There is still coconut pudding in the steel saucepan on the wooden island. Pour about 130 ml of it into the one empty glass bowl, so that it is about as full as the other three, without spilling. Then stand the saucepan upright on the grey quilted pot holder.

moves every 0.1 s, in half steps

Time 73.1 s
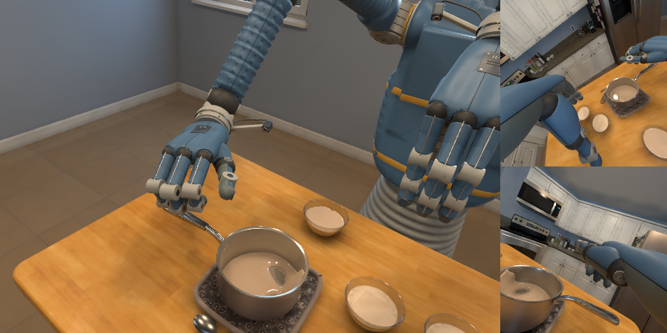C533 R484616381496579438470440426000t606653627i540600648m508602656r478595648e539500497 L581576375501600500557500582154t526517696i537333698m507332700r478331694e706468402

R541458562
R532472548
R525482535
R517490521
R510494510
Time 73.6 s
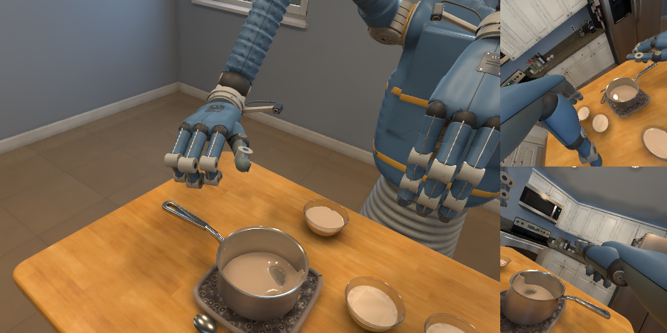C533 R489610391497579438470440426000t606652627i540600648m508602656r478595648e541491504 L581576375501600500557500582154t526517696i537333698m507332700r478331694e706469402

hold
hold
hold
hold
hold
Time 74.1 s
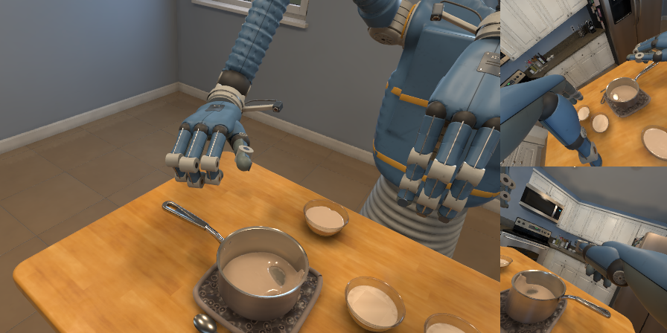C533 R490610392498579439470441425000t606652627i540600648m508602656r478595648e541491504 L581576375500600500557500582154t526517696i537333698m507332700r478331694e706469402

hold
hold
hold
hold
hold
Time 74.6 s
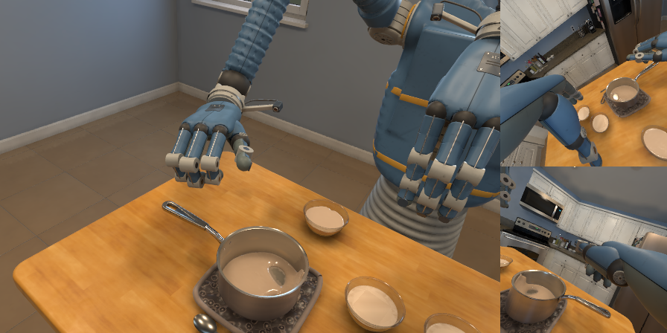C533 R490610392498579439471441425000t606652627i540600648m508602656r478595648e541491504 L581576375500600500557500582154t526517696i537333698m507332700r478331694e706468402

hold
hold
hold
hold
hold
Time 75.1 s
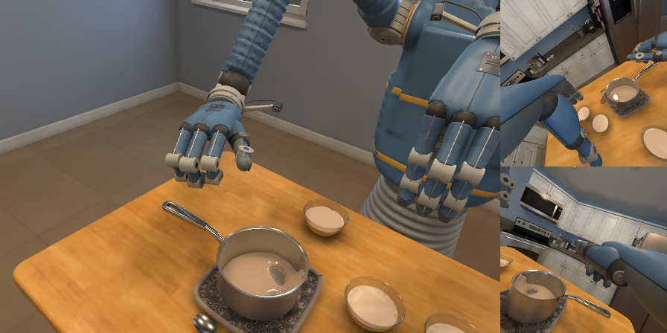C533 R490610392498579439471441425000t606652627i540600648m508602656r478595648e541491504 L581576375500600500557500582154t526517696i537333698m507332700r478331694e706469402

done
